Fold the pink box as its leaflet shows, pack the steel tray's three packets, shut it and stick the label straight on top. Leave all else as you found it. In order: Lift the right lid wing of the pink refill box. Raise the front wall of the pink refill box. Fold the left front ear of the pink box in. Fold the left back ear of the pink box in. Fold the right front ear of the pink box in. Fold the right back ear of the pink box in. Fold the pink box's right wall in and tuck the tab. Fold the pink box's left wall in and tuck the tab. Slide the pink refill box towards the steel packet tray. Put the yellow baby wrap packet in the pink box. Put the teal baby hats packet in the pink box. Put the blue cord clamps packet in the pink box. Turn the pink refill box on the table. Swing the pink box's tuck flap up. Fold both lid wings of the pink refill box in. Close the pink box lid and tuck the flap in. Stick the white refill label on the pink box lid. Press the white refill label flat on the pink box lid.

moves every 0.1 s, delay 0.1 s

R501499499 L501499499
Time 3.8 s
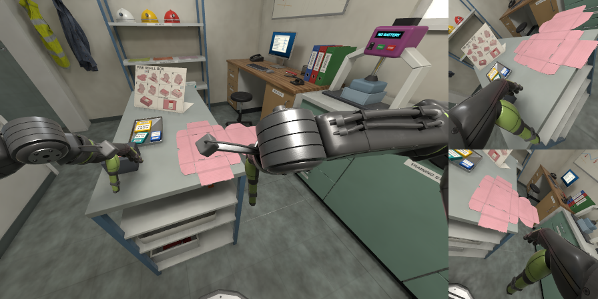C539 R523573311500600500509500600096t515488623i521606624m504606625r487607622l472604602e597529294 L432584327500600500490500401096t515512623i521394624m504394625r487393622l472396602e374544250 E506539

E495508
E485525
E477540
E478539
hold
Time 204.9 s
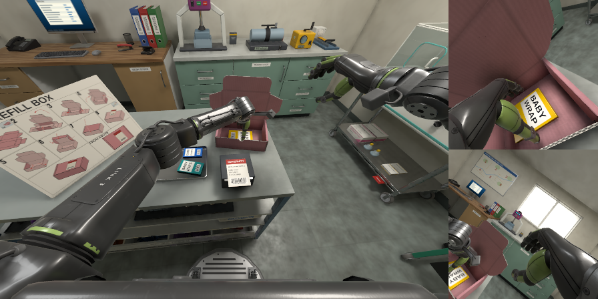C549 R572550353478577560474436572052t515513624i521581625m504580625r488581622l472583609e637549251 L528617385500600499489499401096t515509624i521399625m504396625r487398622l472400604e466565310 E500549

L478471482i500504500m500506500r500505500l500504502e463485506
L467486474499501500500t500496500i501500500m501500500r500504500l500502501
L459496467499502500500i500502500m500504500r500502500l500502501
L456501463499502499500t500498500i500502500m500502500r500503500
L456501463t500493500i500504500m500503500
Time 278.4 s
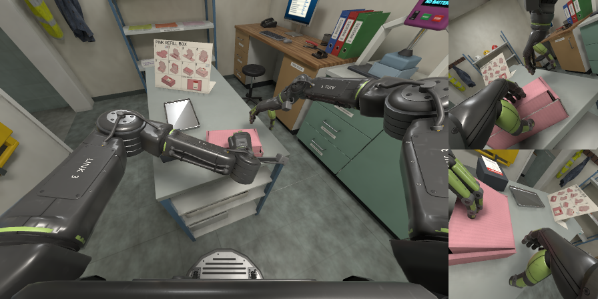C549 R550607383500600500414500551072t515502625i521589626m504589626r487590622l473588609e594536305 L525608347509590542507541409054t515486625i521418625m505415625r488417622l472417609e448558313 E500549

R533477486t500499500i500499500m500499500r500497500l500497500e526496482 L499514497m499502500
R524482490t501507499i500494499m500496499e517497488 L499509498500500500500
R512490494t500502500i500497500m500497500 L498505499i500501500m499504500
R503496497t500503500
Lm500505500
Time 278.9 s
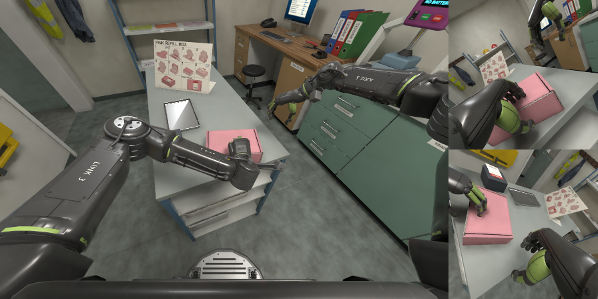C548 R564597378500600500414500551051t515513624i521579625m504580625r487581622l473583610e605532297 L524614346509590542507541409055t515486625i521419625m504414625r488418622l472417609e448561313 E500549

Rt500501500 Lm500505499
Lm500506499
hold
hold
Lm500506500
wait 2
Lm499506500
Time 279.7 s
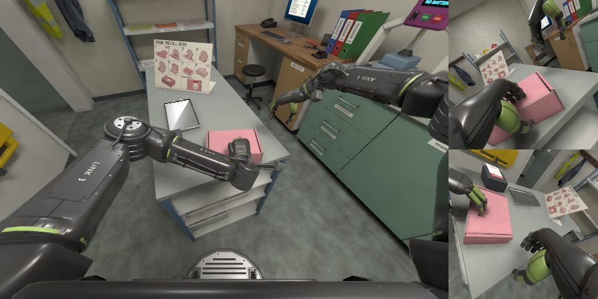C549 R564597378500600500414500551052t515513625i521581625m504580626r487581622l473583610e605532297 L524614346509590542507541409053t515486625i521419625m504417625r488419622l472417609e449561313 E500549

hold
hold
hold
L499498499m500504499
L499496499
L498492499m501502499
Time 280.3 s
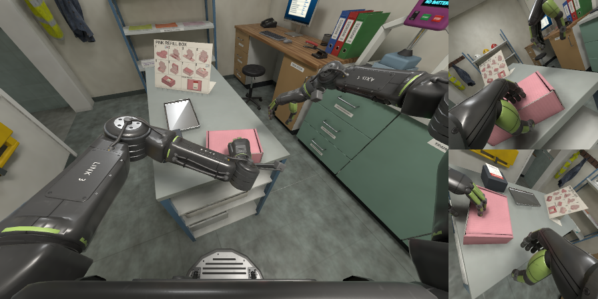C549 R564597378500600500414500551052t515513625i521581625m504580626r487581622l473583610e605532297 L524614346509591541507541409052t515486625i521419625m503420625r488419622l472417609e449561312 E500549

L496488499m501499500
L490482497m500498501
L484478495m500498501
L478474493e478482500
L475472492m500499500e477481498
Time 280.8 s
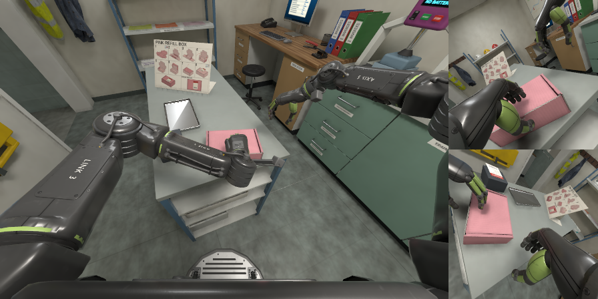C549 R564597378500600500414500551052t515513625i521581625m504580626r487581622l473583610e605532297 L521607345509591541507541409051t515486625i521419625m504421625r488419622l472417609e444557313 E500549

R499498498 L474471492e474481497
R498496499501500500500 L476472493
L480482494
L487485496
R500499499 L494493497
